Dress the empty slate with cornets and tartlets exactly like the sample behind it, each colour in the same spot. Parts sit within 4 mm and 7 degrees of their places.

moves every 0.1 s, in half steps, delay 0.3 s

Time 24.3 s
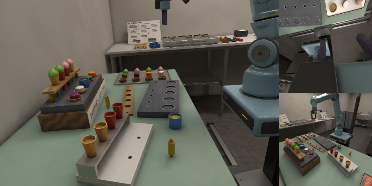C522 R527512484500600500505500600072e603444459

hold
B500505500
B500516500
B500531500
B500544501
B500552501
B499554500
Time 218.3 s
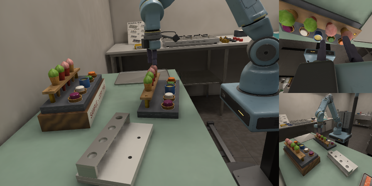C522 R509547442500600500469500595041e575453464

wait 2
R496504499
R493512498
R493524498
R496532499
R496532501
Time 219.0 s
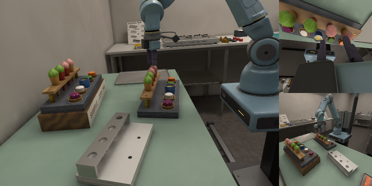C522 R508548442500600500469500595041e573454464

R496528501
R498520500
R498512500
hold
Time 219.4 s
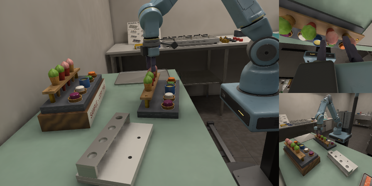C522 R507555442500600500469500595041e569456464

hold
R500500500
hold
R500500500500500500488
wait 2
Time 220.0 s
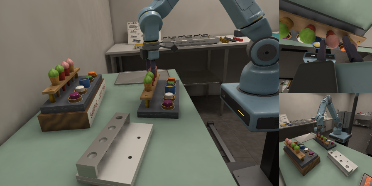C522 R507557442500600500469500595041e568457464

hold
hold
R500500500500500500497
hold
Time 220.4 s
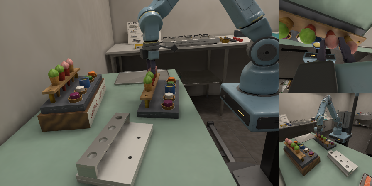C522 R507557442500600500469500595031e568457464

hold
R500498502
R502498501
R504498499
R505498497
R503502497
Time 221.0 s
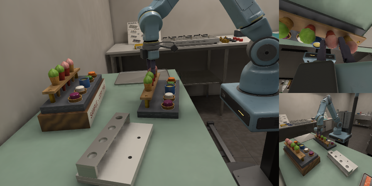C522 R507556442500600500469500595031e569457464

R502504500
hold
hold
hold
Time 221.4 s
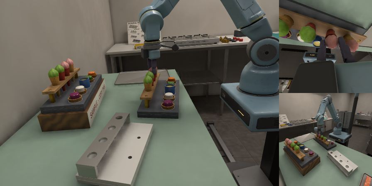C522 R508556442500600500469500595031e569456464

R500500500500500500507
hold
hold
hold
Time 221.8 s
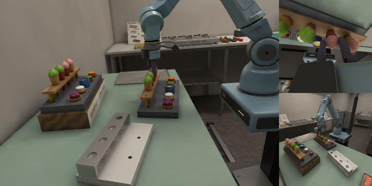C522 R508557442500600500469500595031e569456464

hold
R500488498
R501476496
R501462498
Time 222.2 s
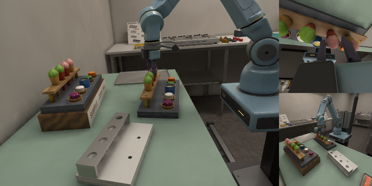C522 R508557442500600500469500595038e569456464

R502454501
R516454506500504500500
R534462512500508500500
R555462522500514500500
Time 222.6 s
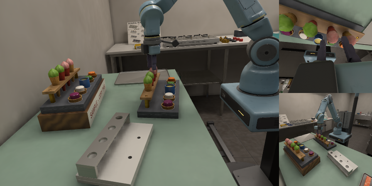C522 R508549442500600500469500595038e573454463

R573458530500522498500
R582460534500528498500
R585464535500530500500
R587466535500532500500
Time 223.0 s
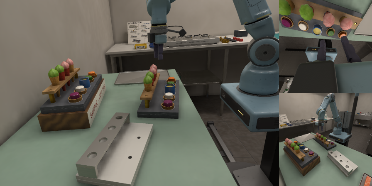C522 R520540446500600500480500598038e588447460

R587470535500532498500
R585474535500530498500
R582478534500526498500
R573484530502520500500
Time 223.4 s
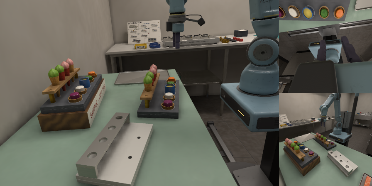C522 R539532453500600500504500600038e610441451

R559492525502514500500
R541498517500508498500
R523502511
R512502505
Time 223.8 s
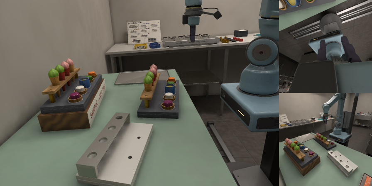C522 R553529459499600500519500598038e622440443

hold
R500500500
hold
hold
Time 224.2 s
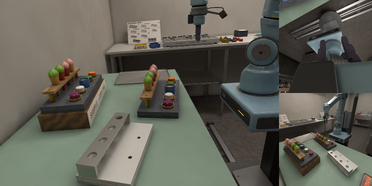C522 R558529461500600500521500598038e627441439

hold
hold
hold
hold
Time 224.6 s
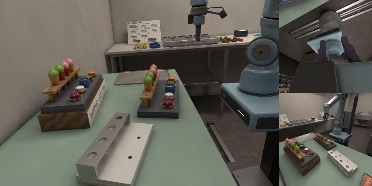C522 R558529461500600500521500598038e627441439

hold
hold
hold
hold
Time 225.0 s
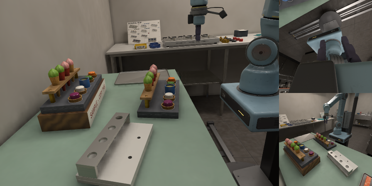C522 R558529461500600500521500598038e627441439

done
